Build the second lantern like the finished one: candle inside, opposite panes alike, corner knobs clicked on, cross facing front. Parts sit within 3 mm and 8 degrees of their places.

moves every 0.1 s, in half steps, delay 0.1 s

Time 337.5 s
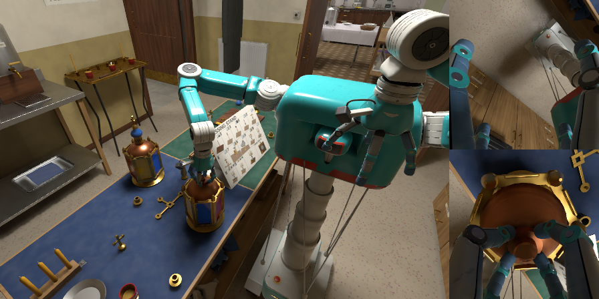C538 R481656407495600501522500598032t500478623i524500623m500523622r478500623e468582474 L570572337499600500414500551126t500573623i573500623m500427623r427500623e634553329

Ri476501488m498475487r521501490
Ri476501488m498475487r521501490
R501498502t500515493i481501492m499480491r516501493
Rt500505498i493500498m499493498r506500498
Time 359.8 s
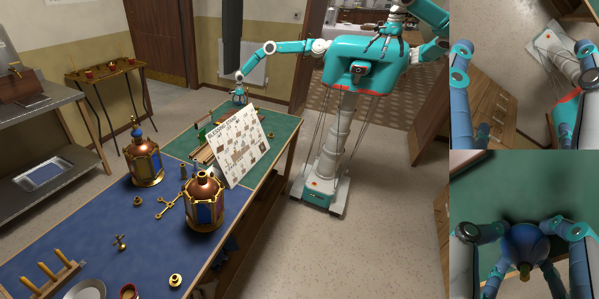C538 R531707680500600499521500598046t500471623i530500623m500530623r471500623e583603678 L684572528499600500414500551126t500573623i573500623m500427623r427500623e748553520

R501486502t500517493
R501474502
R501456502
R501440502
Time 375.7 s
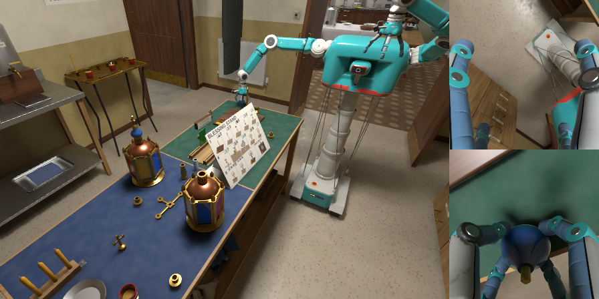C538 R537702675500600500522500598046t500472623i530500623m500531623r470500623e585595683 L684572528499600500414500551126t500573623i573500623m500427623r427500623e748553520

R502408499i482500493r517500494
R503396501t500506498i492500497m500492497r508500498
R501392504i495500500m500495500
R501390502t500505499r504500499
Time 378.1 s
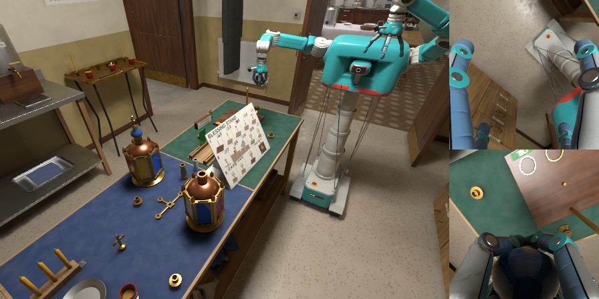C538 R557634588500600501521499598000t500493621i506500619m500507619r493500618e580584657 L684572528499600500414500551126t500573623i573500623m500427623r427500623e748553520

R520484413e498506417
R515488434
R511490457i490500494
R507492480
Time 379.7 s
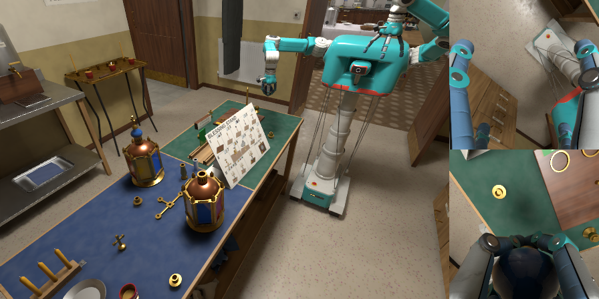C538 R571649579503600501520498598000t500493621i506500619m500507619r493500619e579590651 L684572528499600500414500551126t500573623i573500623m500427623r427500623e748553520

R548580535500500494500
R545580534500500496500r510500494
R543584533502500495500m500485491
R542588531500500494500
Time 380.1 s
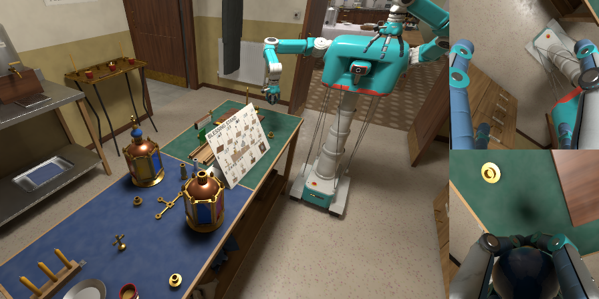C538 R580668587507600502520497598000t500493621i506500619m500507619r494500619e579596656 L684572528499600500414500551126t500573623i573500623m500427623r427500623e748553520

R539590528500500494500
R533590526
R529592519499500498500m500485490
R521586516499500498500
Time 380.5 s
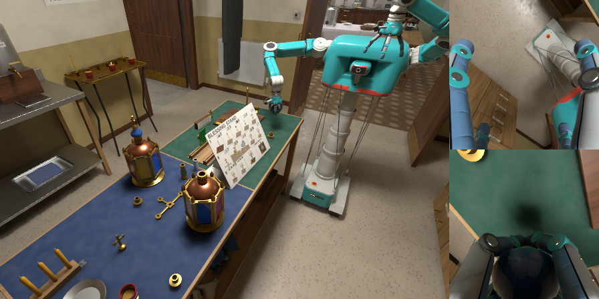C538 R588688592510599502520496598000t500493621i506500619m500506620r494500619e580605657 L684572528499600500414500551126t500573623i573500623m500427623r427500623e748553520

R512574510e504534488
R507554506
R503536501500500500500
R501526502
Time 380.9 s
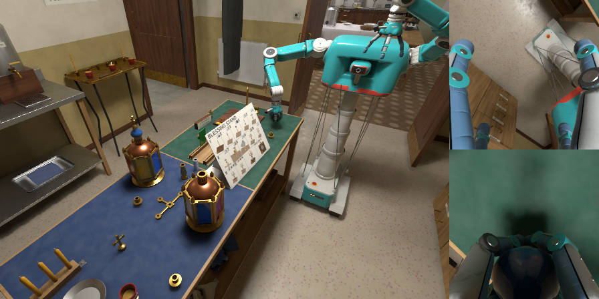C538 R590701593511599502520496598000t500493621i506500619m500506620r494500619e580611655 L684572528499600500414500551126t500573623i573500623m500427623r427500623e748553520

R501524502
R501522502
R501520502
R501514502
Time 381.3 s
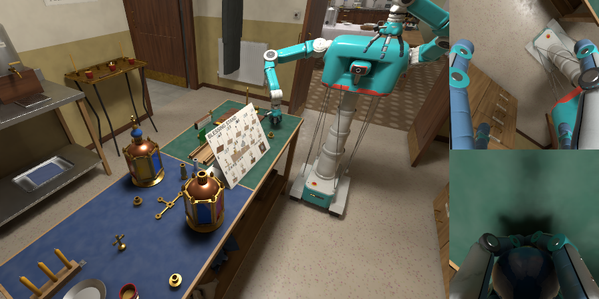C538 R590707593511599502520495598000t500493621i506500619m500506620r494500619e581615654 L684572528499600500414500551126t500573623i573500623m500427623r427500623e748553520

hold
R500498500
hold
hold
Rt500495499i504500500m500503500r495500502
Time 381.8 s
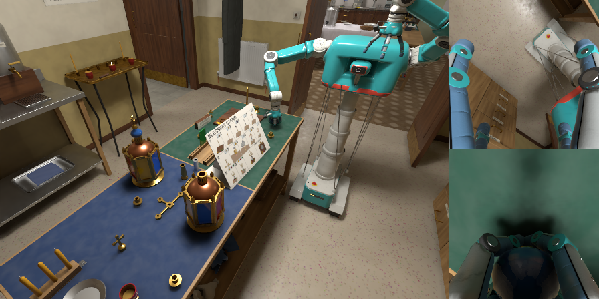C538 R590708593511599502520495598000t500493621i506500619m500506620r494500619e581616654 L684572528499600500414500551126t500573623i573500623m500427623r427500623e748553520

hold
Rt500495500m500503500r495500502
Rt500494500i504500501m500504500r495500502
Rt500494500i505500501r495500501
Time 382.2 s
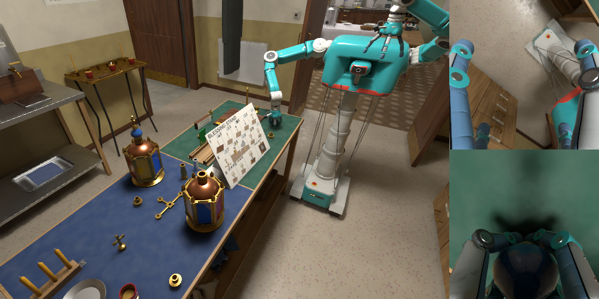C538 R590708593511599502520496598010t500487621i510500620m500510620r489500621e581616654 L684572528499600500414500551126t500573623i573500623m500427623r427500623e748553520

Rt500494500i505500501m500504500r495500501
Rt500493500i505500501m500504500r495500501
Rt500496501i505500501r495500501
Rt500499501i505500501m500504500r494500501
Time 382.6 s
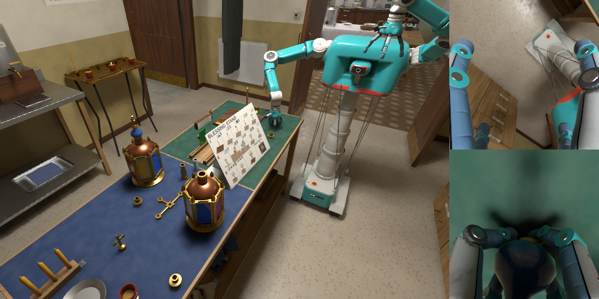C538 R590708593511599502520496598023t500479621i516500621m500515620r483500622e581616654 L684572528499600500414500551126t500573623i573500623m500427623r427500623e748553520

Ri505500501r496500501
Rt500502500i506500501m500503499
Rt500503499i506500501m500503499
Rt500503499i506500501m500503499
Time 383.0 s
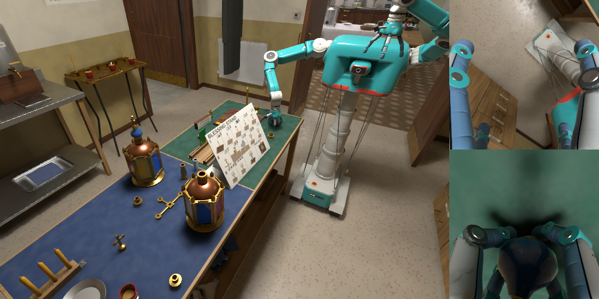C538 R590708593511599502520496598026t500480622i523500622m500519620r479500623e581616654 L684572528499600500414500551126t500573623i573500623m500427623r427500623e748553520

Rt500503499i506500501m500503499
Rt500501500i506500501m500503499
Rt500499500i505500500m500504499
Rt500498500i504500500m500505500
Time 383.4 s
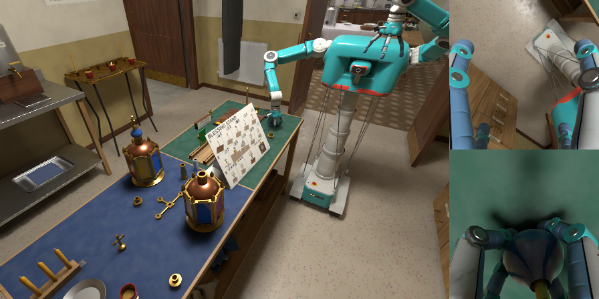C538 R590708593511599502520496598028t500482621i529500623m500523619r479500623e581616654 L684572528499600500414500551126t500573623i573500623m500427623r427500623e748553520

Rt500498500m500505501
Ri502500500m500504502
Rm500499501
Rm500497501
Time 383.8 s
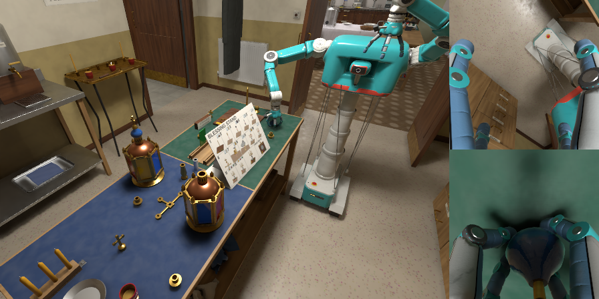C538 R590708593511599502520496598035t500480621i532500623m500528620r479500623e581616654 L684572528499600500414500551126t500573623i573500623m500427623r427500623e748553520

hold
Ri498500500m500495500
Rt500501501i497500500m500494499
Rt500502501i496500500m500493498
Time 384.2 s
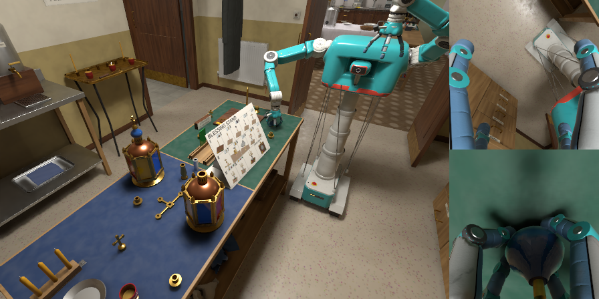C538 R590708593511599502520496598032t500480622i532500623m500524621r479500623e581616654 L684572528499600500414500551126t500573623i573500623m500427623r427500623e748553520

Rt500495501i504500500m500497501
Rt500495499m500500502
Rt500496498m500503502
Rt500496498i504500499m500506502
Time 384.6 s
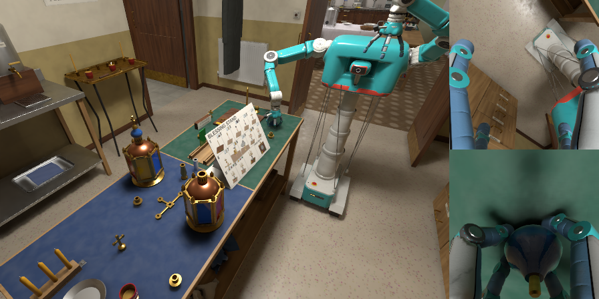C538 R590708593511599502520496598035t500475622i535500624m500523622r479500623e581616654 L684572528499600500414500551126t500573623i573500623m500427623r427500623e748553520

Rt500496498i504500499m500508502
Rt500497500m500508502
Rt500500501i501500500m500503501
Rt500502502i499500501m500498500
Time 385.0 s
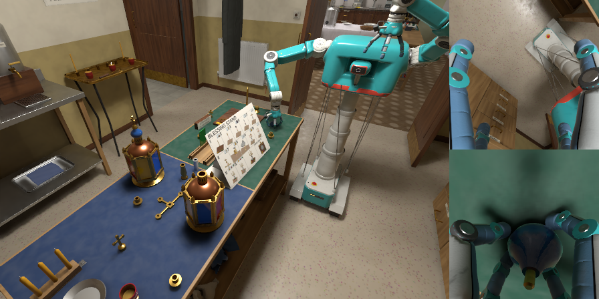C538 R590708593511599502520496598046t500472621i539500623m500531625r479500623e581616654 L684572528499600500414500551126t500573623i573500623m500427623r427500623e748553520

Rt500503501m500496499
hold
hold
Rm500497499
